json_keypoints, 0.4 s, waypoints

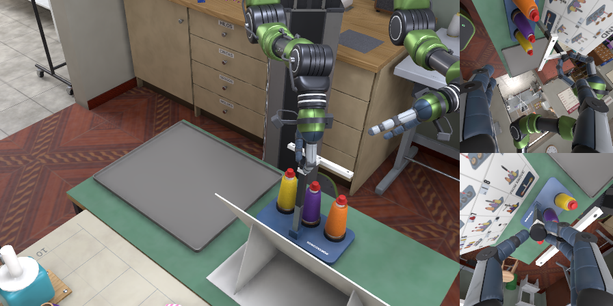R 691 -92 1094, 0 0 -100, -100 -3 0, 24, tips 0 -20 144, 12 21 146, -12 21 146. L 627 90 1140, -7 -78 -62, 70 -48 53, 126, tips 0 75 145, 12 -74 147, -12 -74 147. Base. Camera 1504 -257 1787, -77 -1 -63, -1 100 0
{"right": {"points": [690.9, -91.9, 1214.4, 713.1, -91.0, 1094.4, 669.0, -92.5, 1094.3], "thumb": [0.0, -20.2, 143.8], "index": [11.5, 21.4, 146.2], "middle": [-11.5, 20.7, 146.1]}, "left": {"points": [635.2, 183.9, 1213.6, 677.8, 54.8, 1178.2, 575.3, 124.8, 1101.1], "thumb": [0.0, 75.2, 145.4], "index": [11.5, -74.1, 146.5], "middle": [-11.5, -74.1, 146.5]}, "base": [0.0, 0.0, 0.000]}

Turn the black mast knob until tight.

{"right": {"points": [690.9, -92.6, 1214.1, 710.4, -91.7, 1094.2, 671.6, -92.9, 1094.1], "thumb": [0.0, -19.2, 145.8], "index": [11.5, 17.3, 147.1], "middle": [-11.5, 16.8, 147.1]}, "left": {"points": [635.2, 183.3, 1213.7, 677.9, 54.3, 1178.2, 575.4, 124.3, 1101.2]}, "base": [0.2, 0.2, 0.000]}
